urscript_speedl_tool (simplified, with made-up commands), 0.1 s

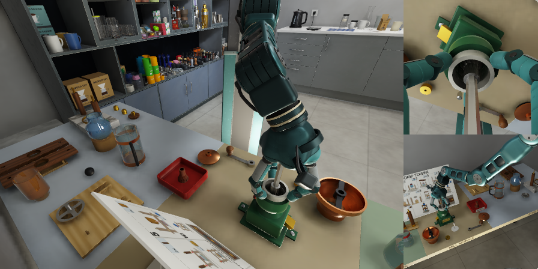R 146 319 262, 0 100 0, -79 0 61, 49, tips 0 -32 153, 29 17 153, -29 17 152. Base. Camera 447, -2 56 83, 100 3 0

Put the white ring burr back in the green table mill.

speedl(in_tool([0.001, -0.001, -0.061, 0.00, 0.00, 0.00]), a=5)
rq_move(166)
set_thumb([0.000, -0.024, 0.004])
set_index([0.016, 0.004, 0.002])
set_middle([0.000, 0.000, 0.000])
set_base([0.000, 0.000, 0.00])
